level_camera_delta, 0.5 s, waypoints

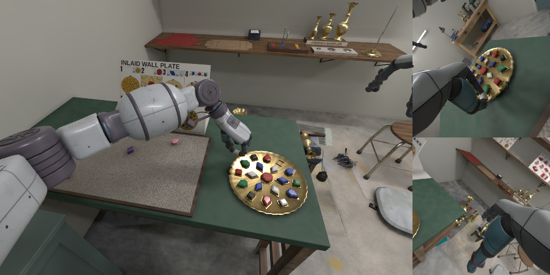R 553 293 500, 0 100 0, -11 0 99, 119, tips 21 -13 152, 30 130 154, 6 130 155. L 114 514 497, 15 97 19, -85 3 52, 5, tips 21 -40 154, 24 -77 155, 9 -55 82. Base. Camera 1434, 0 67 74, 100 0 0

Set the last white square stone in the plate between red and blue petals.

R500501500500500500500t500500500 L623502489500515500495t502493498i500507497m500500498
